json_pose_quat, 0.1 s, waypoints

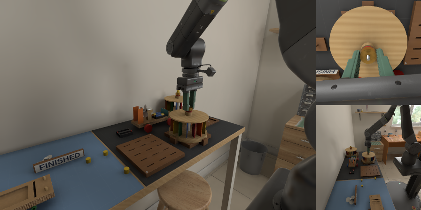R 491 -143 934, 0 0 -100, -9 100 0, 29. Base. Camera 93 339 1117, 75 -60 -28, -63 -78 0
{"arm": {"position": [0.491, -0.143, 0.934], "rotation": [0.001, 0.044, -0.999, 0.001], "gripper": 0.029}, "base": [0.000, 0.000, 0.000]}

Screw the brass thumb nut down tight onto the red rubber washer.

{"arm": {"position": [0.491, -0.143, 0.933], "rotation": [0.002, 0.048, -0.999, 0.001], "gripper": 0.038}}
